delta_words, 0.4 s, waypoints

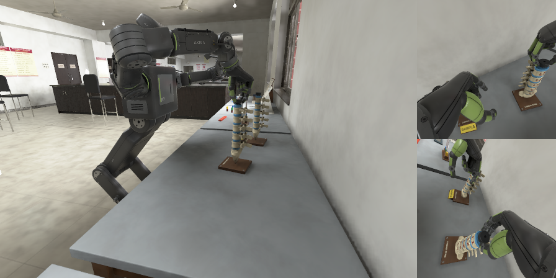R 119 98 796, 0 100 0, 81 0 58, 21, tips 13 29 124, 24 66 125, 5 64 125, -9 40 59, -21 40 53. L 147 100 1008, -13 91 -39, -95 0 32, 32, tips 15 -14 124, 15 -79 125, 7 -44 74, -10 -40 66, -22 -40 59. Base. Camera 391, 0 31 95, 100 1 0

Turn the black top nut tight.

R left 1 away 2 cw 41 close 15t505517495i499491498m500493497r499502498l500501498 L right 0 open 1t500500501i500500500m500500500r500500500l500500500 B500500500
